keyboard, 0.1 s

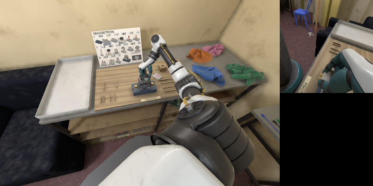R 38 512 496, 7 90 -43, -97 -3 -23, 7, tips 18 30 124, 16 59 126, 7 45 63, -10 43 55, -22 42 51. Base. Head -41 53. Camera 677, 0 80 60, 100 0 0

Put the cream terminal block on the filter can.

> f1 x7
